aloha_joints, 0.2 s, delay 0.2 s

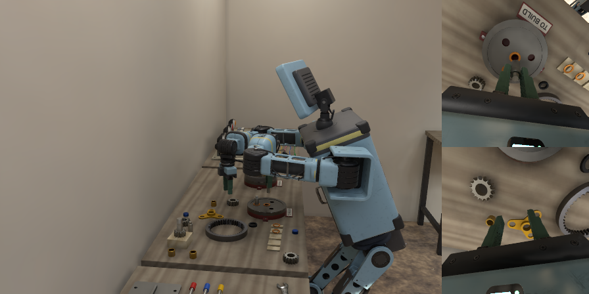R joints 108 31 -86 98 87 -93 42, 502 -131 110, 0 0 -100, -42 91 0, 45. L joints 114 -10 -88 96 -88 91 -60, 312 -142 138, -1 -1 -100, -23 97 -1, 19. Torso joints 442. Base. Camera 365 1786 831, 8 -96 -26, -100 -9 -1
[1.996, -0.180, -1.540, 1.684, -1.530, 1.582, -1.040, 0.17, 1.888, 0.548, -1.495, 1.707, 1.513, -1.616, 0.727, 0.41, 0.442, 0.000, 0.000, 0.000]

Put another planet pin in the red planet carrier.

[1.997, -0.183, -1.539, 1.682, -1.529, 1.582, -1.039, 0.00, 1.887, 0.551, -1.494, 1.711, 1.513, -1.615, 0.727, 0.41, 0.442, 0.017, 0.021, -0.178]
